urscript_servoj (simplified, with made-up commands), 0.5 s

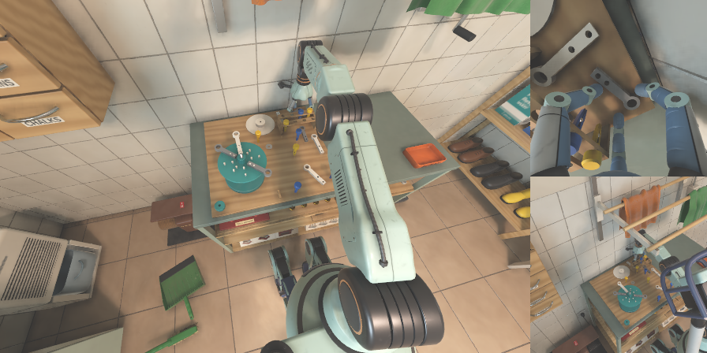R joints 10 57 31 2 77 51, 676 -121 29, 4 -1 -100, 48 -88 3, 54, tips 0 -35 147, 30 18 147, -30 18 147. Torso joints 124. Base. Camera 53 194 596, 48 -12 -87, -25 -97 0
servoj([0.1755, 1.0033, 0.5448, 0.0344, 1.3436, 0.8908])
rq_move(158)
set_thumb([0.000, -0.035, 0.147])
set_index([0.030, 0.018, 0.147])
set_middle([-0.030, 0.018, 0.147])
set_torso([0.124])
set_base([0.000, 0.000, 0.0000])

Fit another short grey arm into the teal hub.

servoj([0.1584, 0.9900, 0.5715, 0.0302, 1.3294, 0.9081])
set_index([0.031, 0.018, 0.147])
set_base([0.000, 0.000, -0.0001])
